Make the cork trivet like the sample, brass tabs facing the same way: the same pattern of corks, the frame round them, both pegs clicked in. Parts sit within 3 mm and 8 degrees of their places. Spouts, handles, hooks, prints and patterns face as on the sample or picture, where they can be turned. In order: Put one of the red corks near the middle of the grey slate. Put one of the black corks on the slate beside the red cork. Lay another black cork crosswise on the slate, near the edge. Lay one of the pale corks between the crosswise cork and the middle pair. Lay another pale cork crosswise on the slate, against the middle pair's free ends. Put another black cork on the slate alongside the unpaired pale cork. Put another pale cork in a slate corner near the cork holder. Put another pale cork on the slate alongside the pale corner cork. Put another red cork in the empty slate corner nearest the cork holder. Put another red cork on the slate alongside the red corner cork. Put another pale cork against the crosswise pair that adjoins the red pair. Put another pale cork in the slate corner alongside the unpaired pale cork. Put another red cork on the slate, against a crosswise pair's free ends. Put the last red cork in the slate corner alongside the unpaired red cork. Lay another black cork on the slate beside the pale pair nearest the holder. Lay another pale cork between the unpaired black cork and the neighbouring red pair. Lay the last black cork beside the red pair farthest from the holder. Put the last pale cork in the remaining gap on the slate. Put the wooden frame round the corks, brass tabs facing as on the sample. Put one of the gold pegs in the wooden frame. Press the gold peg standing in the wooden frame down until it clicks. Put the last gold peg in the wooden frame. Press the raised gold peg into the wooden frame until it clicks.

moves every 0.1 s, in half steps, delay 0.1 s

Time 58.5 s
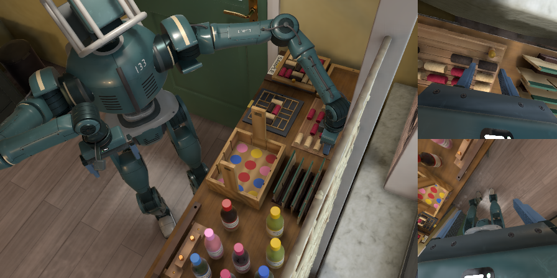C556 R401719384501600500409501458110e328676365 L561794433500600500451500413051e525706489

hold
hold
L500504500
L498510498
L498514498
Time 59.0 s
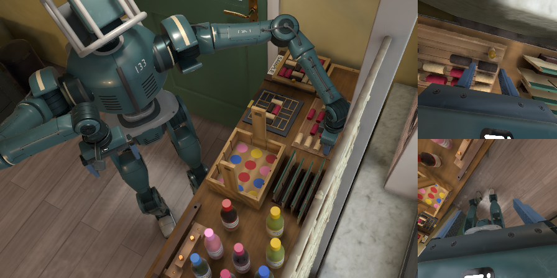C556 R401719384501600500409501458110e328676365 L561795432500600500450500413051e526707488

L500516500
L502512502
L500510500
hold
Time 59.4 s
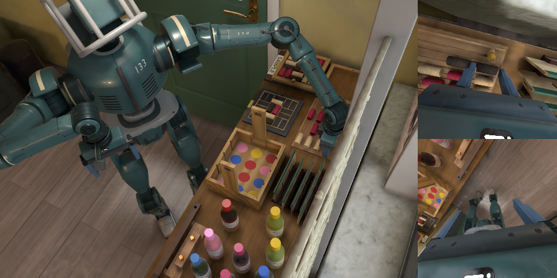C556 R401719384501600500409501458110e328676365 L561798432500600500450500413051e526708487

hold
L500502500500500500489
hold
L500500500
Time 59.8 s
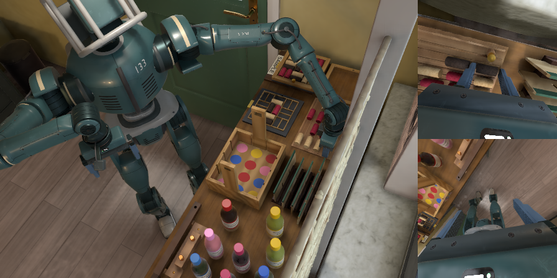C556 R401719384501600500409501458110e328676365 L561799432500600500450500413046e526708487

L500498500500500500493
hold
L500496500
L500490500
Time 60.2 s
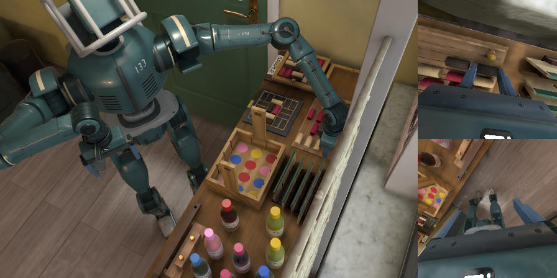C556 R401719384501600500409501458110e328676365 L561798432500600500450500413044e526708487

L500474500
L500462500
L497460506500508500500
L491468515500518502500
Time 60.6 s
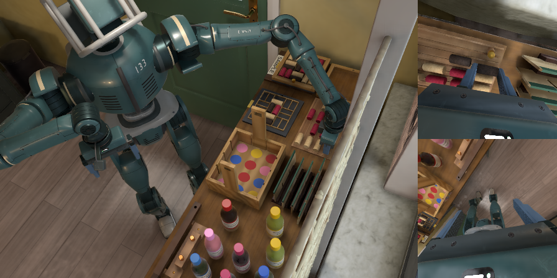C556 R401719384501600500409501458110e328676365 L561793432500600500450500413044e525706490

L485480528502528502500
L479492541502534502500
L473498550502536502500
L470500556501536504500
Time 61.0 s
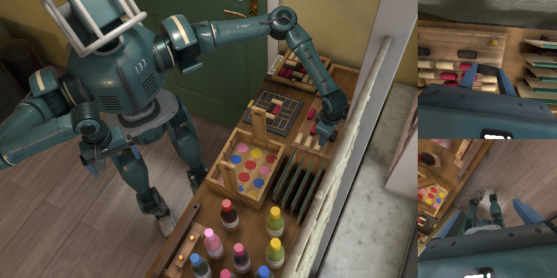C556 R401719384501600500409501458110e328676365 L558788438500600501434500425044e524705498

L470500558501538504500
L470500558499538504500
L468500557499536504500
L468500557501536504500
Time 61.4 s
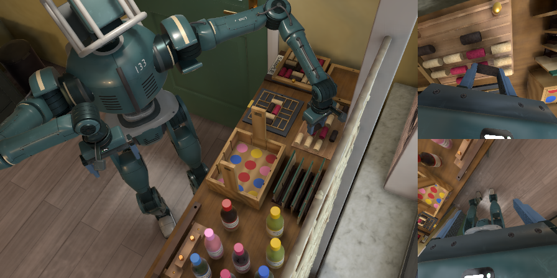C556 R401719384501600500409501458110e328676365 L550788452498600501414499449044e519705515

L470500558501536504500e472508556
L470500556499536504500e468514557
L468500555499536504500
L468498557501536504500
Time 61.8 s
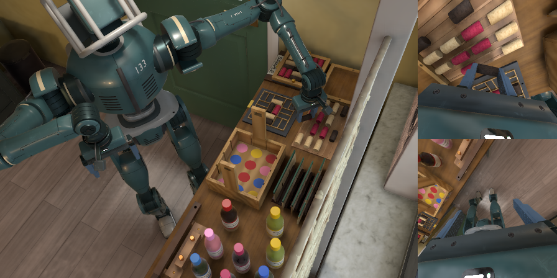C556 R401719384501600500409501458110e328676365 L544788463497600502404497472044e514707525

L470500558501536504500
L470500556499536504500
L468500557499536504500
L470498558499536504500e455498549
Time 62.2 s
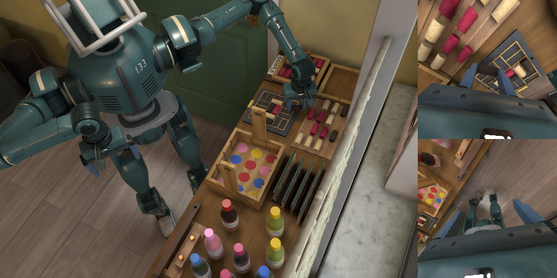C556 R401719384501600500409501458110e328676365 L535789477495600503400495503044e504707538

L470498558499538504500e454502545
L470500556499538504500
L471500552499536504500
L476500545499534504500
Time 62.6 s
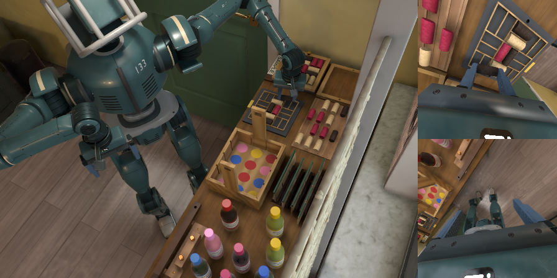C556 R401719384501600500409501458110e328676365 L529788487494600503404493528044e496707545

L482502531499530504500
L491506519499522504500
L496512510500512502500e493504505
L499516504
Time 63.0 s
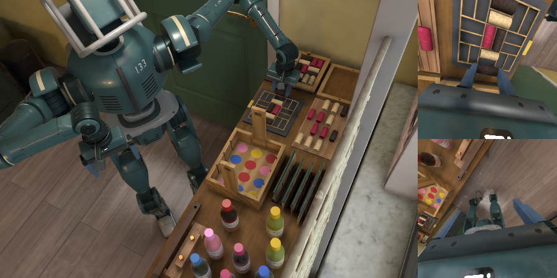C556 R400719384501600500409501458110e328676365 L525789495492600504414491550044e490705549

L500512502
L500506500
hold
hold
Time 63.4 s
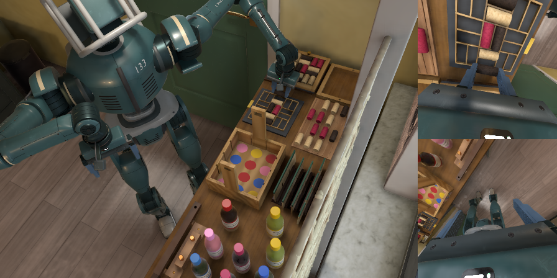C556 R401719384501600500409501458110e328676365 L525792495493600504414492550044e490705549

hold
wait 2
L500510500
L500520500
L500522498
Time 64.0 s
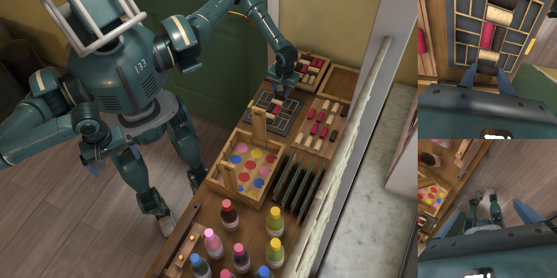C556 R400719384501600500409501458110e328676365 L525793495492600504414491550044e491705549

L500518498
L502514498
L502510500
L500508500
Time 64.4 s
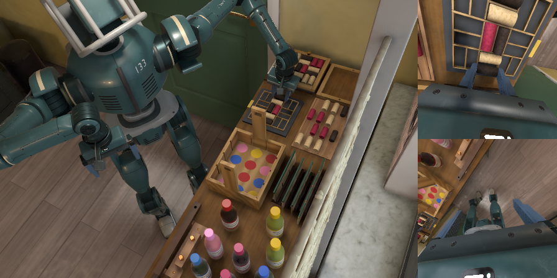C556 R401719384501600500409501458110e328676365 L525797495492600504414491550044e493706548

L500506500
L500504500
L500504500500500500510
L498502500500500500507
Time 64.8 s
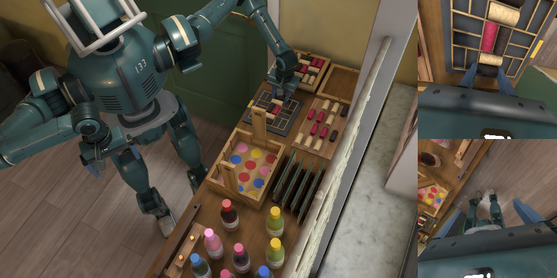C556 R401719384501600500409501458110e328676365 L525798495493600504414492550046e493706547

hold
hold
L500498500
L500494500
L500488500
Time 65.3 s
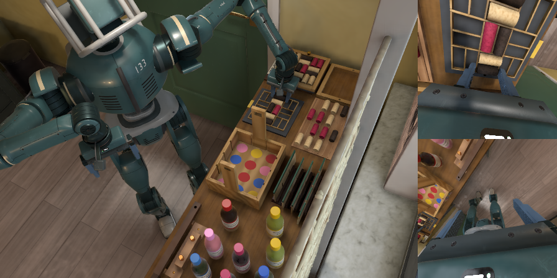C556 R401719384501600500409501458110e328676365 L525798495493600504414492550051e493706547

L500476498500498500500e491500507
L501466494500494500500e488502508
L504470489502482500500e495502505
L506480479502472498500
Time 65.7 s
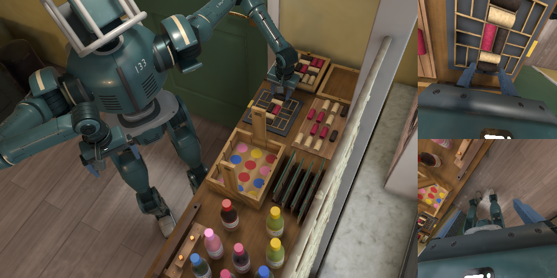C556 R401719384501600500409501458110e328676365 L525793494492600504413492548051e491706549

L508490467502466498500
L509498459500462498500
L510500455501462496500
L510500453503462496500
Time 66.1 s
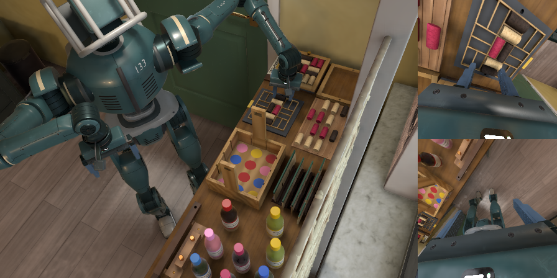C556 R401719384501600500409501458110e328676365 L527790488492600503404492525051e495707546

L510502453502462498500e531510471
L510502453500460498500e529508471
L512500453501460496500e527508470
L510500453501462496500e527502470
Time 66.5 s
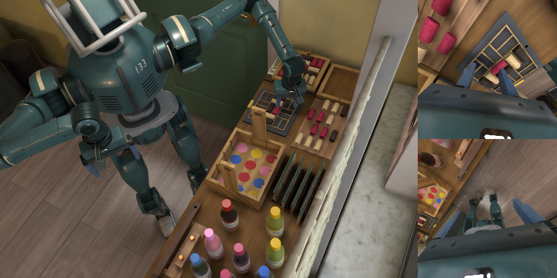C556 R401719384501600500409501458110e328676365 L530790476493600502401493492051e504709538

L510500453501462496500e528498468
L510502455501462496500
L512502453501462496500
L512500453501462496500
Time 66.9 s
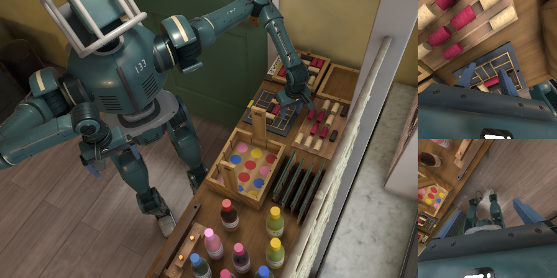C556 R401719384501600500409501458110e328676365 L532790467494600501406495467051e509708532

L510500453501462496500
L510500455501462496500
L510500455499462496500
L512500453499462496500
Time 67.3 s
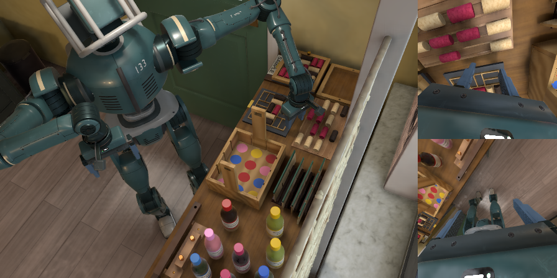C556 R401719384501600500409501458110e328676365 L535790456497600501422498438051e516707521

L512502455501462496500
L511502461501462496500
L507504473499468496500
L503508482499476496500
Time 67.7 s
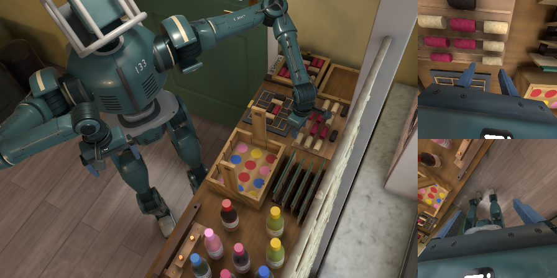C556 R401719384501600500409501458110e328676365 L537790448498600500440499420051e520706514

L501514492500486498500
L500518498
L500514502
L500506500
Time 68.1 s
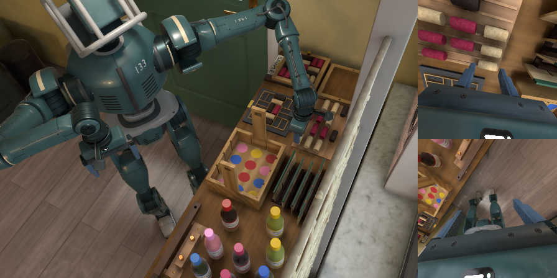C556 R401719384501600500409501458110e328676365 L538794446500600500450500413051e521706511

L500502500
hold
hold
L500504500500498500500
L500508498
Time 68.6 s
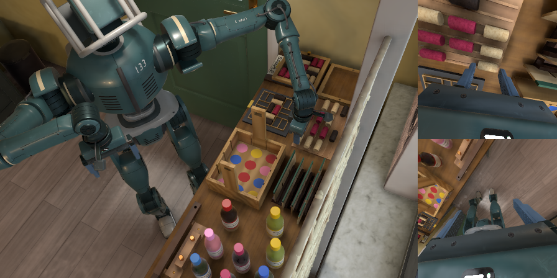C556 R401719384501600500409501458110e328676365 L538794445500600500450500413051e521706510

L500512498500498500500
L500514500
L500512500
L500508500
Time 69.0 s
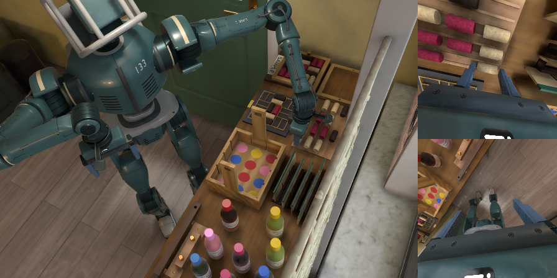C556 R401719384501600500409501458110e328676365 L538797445500600500451500413051e522706509

L500506500
hold
hold
L500500500500500500489
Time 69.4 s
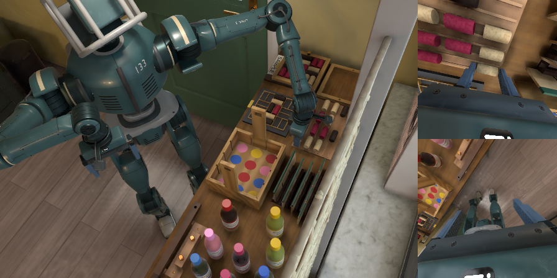C556 R401719384501600500409501458110e328676365 L538798445500600500451500413051e522706508

hold
hold
hold
hold
L500496500500500500493
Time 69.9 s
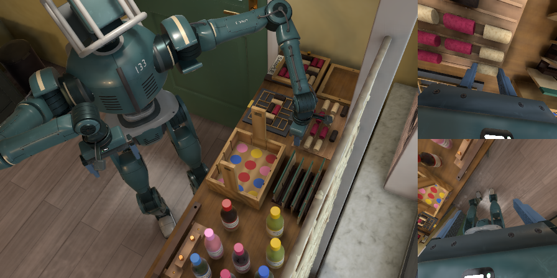C556 R401719384501600500409501458110e328676365 L538798445500600500452500413044e522706508

L500488500500500500504
L500474500
L498464502
L494464509498500500500
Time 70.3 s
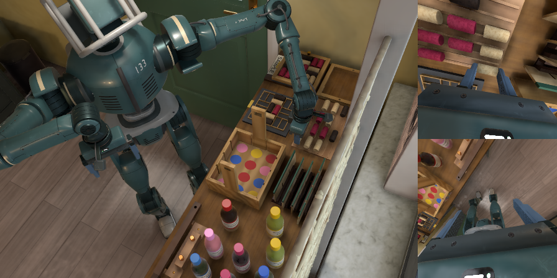C556 R401719384501600500409501458110e328676365 L537793445500600500451500413044e521706511

L487470518498500502500
L473480536495502503500
L460492554495502505500
L457498562493502505500
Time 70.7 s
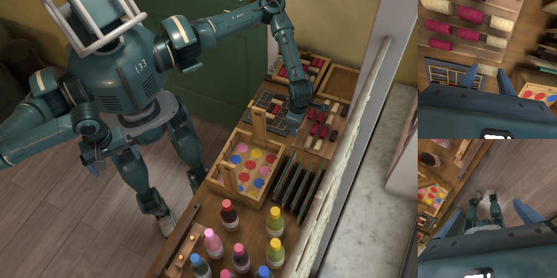C556 R401719384501600500409501458110e328676365 L532788453498600497451496413044e515706523

L460500558493502503500
L468502543495500503500e463508552
L479506525497500504500
L492514511
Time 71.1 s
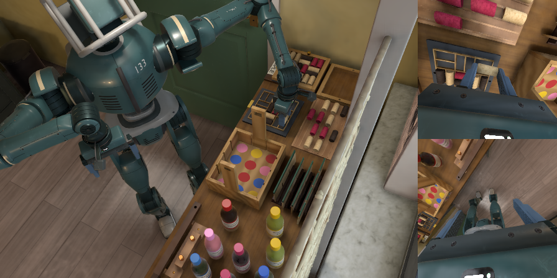C556 R400719384501600500409501458110e328676365 L525789462496600492450492414044e508707533

L497518504
L500512500
hold
L500502500
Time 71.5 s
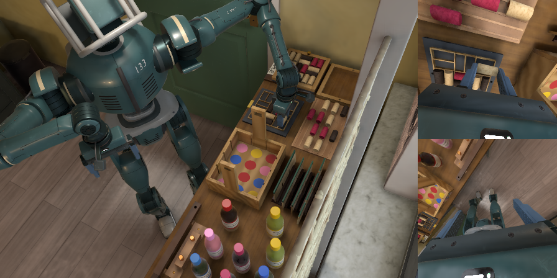C556 R401719384501600500409501458110e328676365 L524791463496600492450491414044e508707534

hold
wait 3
L504506503
L505514505500502500500
L503518505
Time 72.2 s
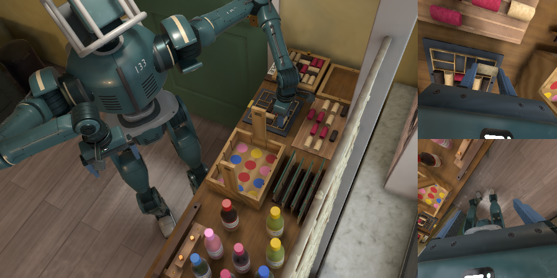C556 R400719384501600500409501458110e328676365 L525793463496600492450491414044e508707533

L502516502
L502512502
L502510502
L500508500
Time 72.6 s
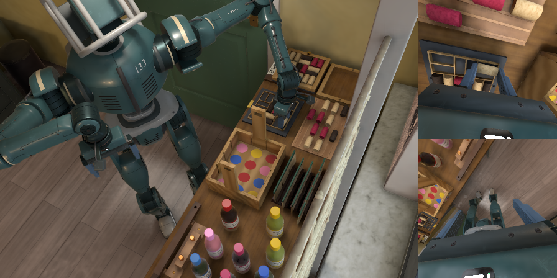C556 R401719384501600500409501458110e328676365 L525796464495600492449491414044e509707532

L500508500
hold
L500502500500500500510
L500502500500500500507
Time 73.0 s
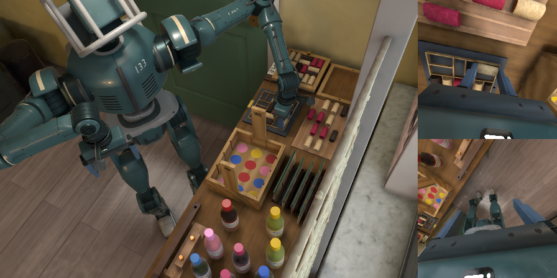C556 R401719384501600500409501458110e328676365 L525797464495600492449491414048e509707531

hold
hold
hold
L500494500
L500488498
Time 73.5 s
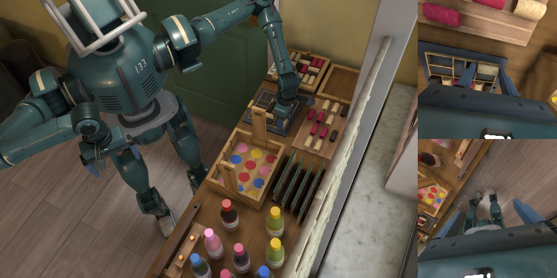C556 R401719384501600500409501458110e328676365 L525797464495600492449491414051e510707531

L500476498
L505468495
L516474480502500498500
L528486464505498497500
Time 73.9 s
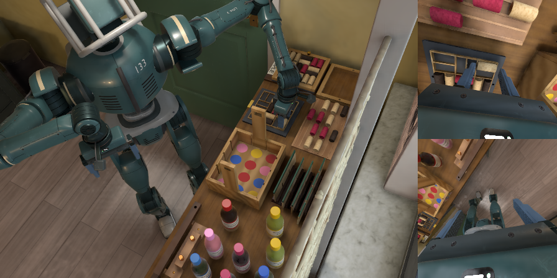C556 R400719384501600500409501458110e328676365 L526792463496600493449491414051e509707532

L546494443505498497500
L559498429505500497500
L563500428505500497500
L556502435505498497500
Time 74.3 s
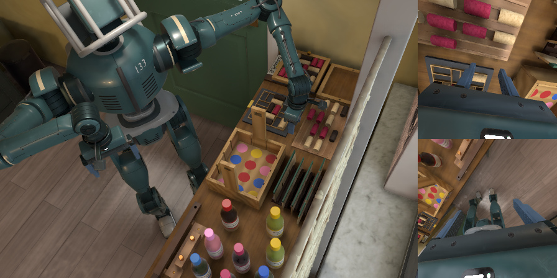C556 R401719384501600500409501458110e328676365 L535790452498600496450495414051e517706520

L541504452505498497500
L525506470505500497500
L512512488
L503516496
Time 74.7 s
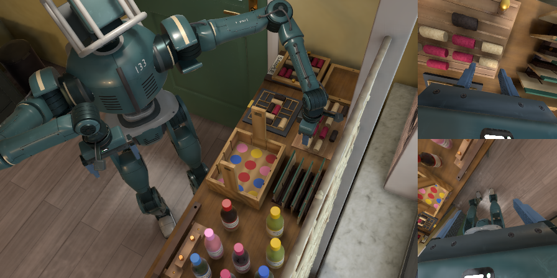C556 R401719384501600500409501458110e328676365 L545791441500600500450500413051e523705505

L500512500
L500506500
hold
hold
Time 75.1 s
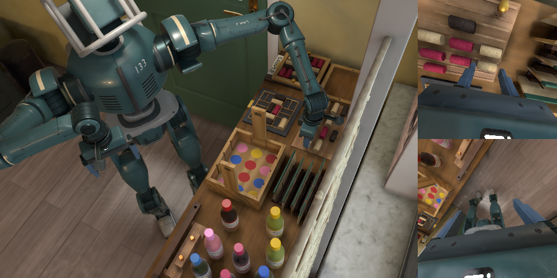C556 R401719384501600500409501458110e328676365 L545794441500600500450500413051e523706504

hold
L500504502
L500510502500498500500
L500514502
L500516500
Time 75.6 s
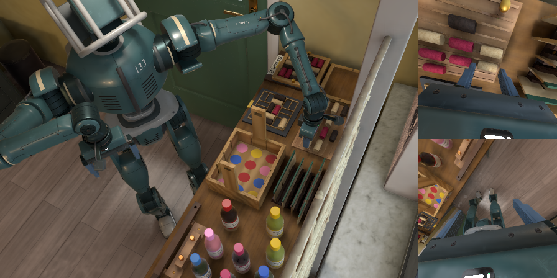C556 R401719384501600500409501458110e328676365 L545795441500600500451500413051e523706504

L500514500
L500510500
L500506500
L500504500
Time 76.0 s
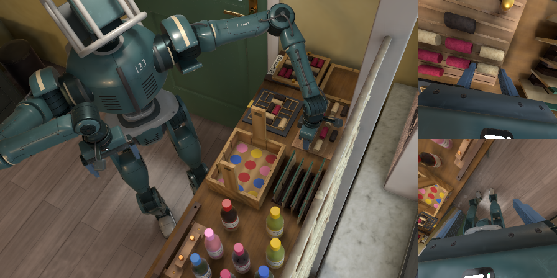C556 R401719384501600500409501458110e328676365 L545798441500600500451500413051e523706503

hold
hold
L500500500500500500489
hold
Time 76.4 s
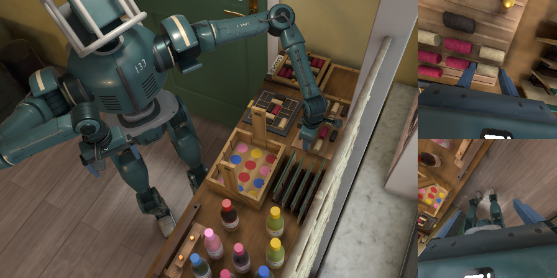C556 R401719384501600500409501458110e328676365 L545798441500600500451500413051e523706502

hold
hold
L500498500500500500493
L500494500
L500488500
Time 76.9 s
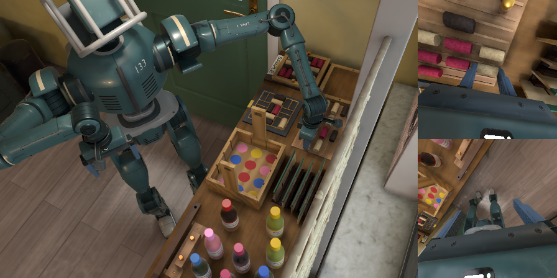C556 R401719384501600500409501458110e328676365 L545798441500600500451500413044e523706502

L500474500
L500464500
L493464507
L480470519498500502500
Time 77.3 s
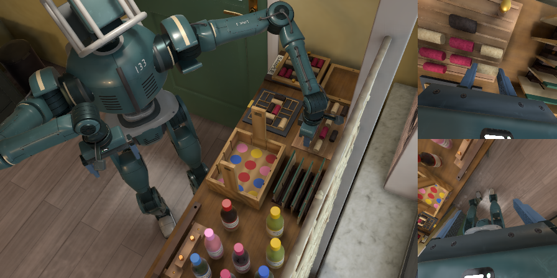C556 R401719384501600500409501458110e328676365 L545792441500600500451500413044e522705506

L463482538495500503500
L448494554495502503500
L436498566495502503500e459512584
L429498573495502503500e450514589
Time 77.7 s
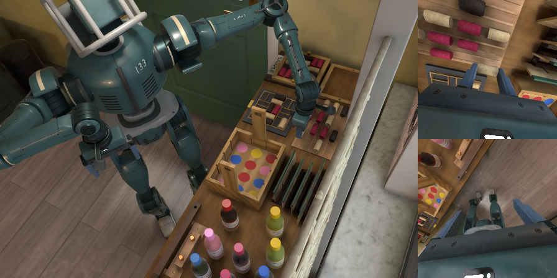C556 R401719384501600500409501458110e328676365 L538789449499600497451497413044e518705517

L431500569495502503500e447510582
L441500561497500504500e450504568
L458504543497500504500e462504546
L476506524e477502527
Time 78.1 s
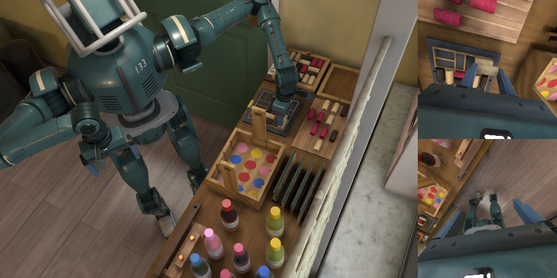C556 R400719384501600500409501458110e328676365 L521789464497600493450493414044e505708537

L490512512500502502500e493502507
L497516504e500504500
L500512500e503502496
L500506500e502498498
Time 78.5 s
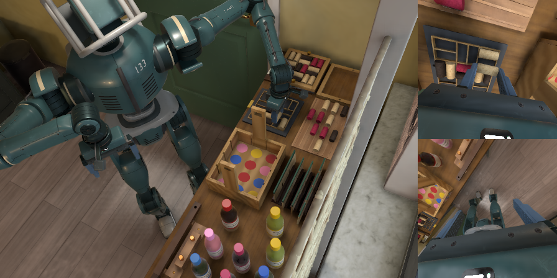C556 R401719384501600500409501458110e328676365 L519791467496600493449491414044e504708538

hold
hold
hold
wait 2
L502508500
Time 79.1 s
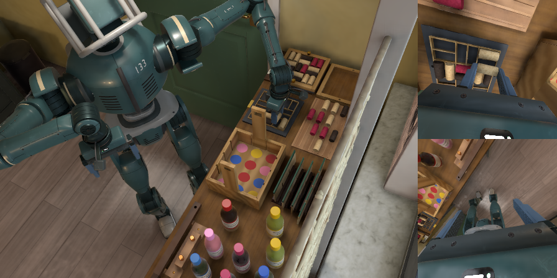C556 R401719384501600500409501458110e328676365 L519792466496600493449491414044e504708538

L500514500500498500500
L500518500
L500518500
L500514500
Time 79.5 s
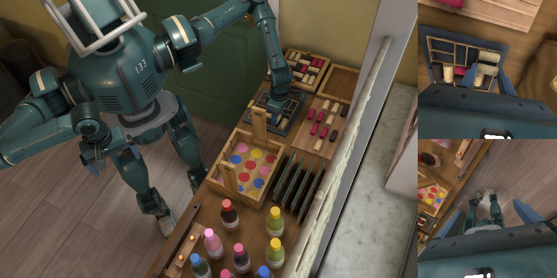C556 R401719384501600500409501458110e328676365 L519794466496600493450491414044e505708537

L502510502
L502508500
L500506500
L500504500
